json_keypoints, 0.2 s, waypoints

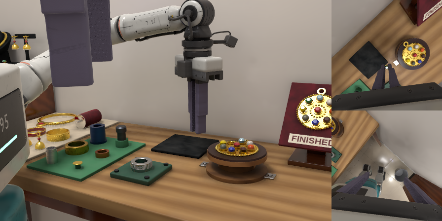R 309 -208 303, 0 0 -100, 0 -100 0, 128. L 467 323 79, 0 0 -100, 44 -90 0, 12. Base. Camera 357 -511 331, 4 97 -24, 100 -5 -3
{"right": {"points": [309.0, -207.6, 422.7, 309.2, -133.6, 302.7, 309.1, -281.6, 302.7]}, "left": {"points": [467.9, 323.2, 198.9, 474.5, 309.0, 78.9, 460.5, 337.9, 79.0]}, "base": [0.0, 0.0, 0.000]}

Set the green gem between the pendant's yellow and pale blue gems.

{"right": {"points": [309.3, -207.9, 422.5, 309.4, -133.8, 302.6, 309.3, -281.8, 302.5]}, "left": {"points": [504.8, 291.4, 211.8, 508.3, 282.4, 91.8, 502.0, 301.3, 91.9]}, "base": [-0.1, -0.1, 0.000]}
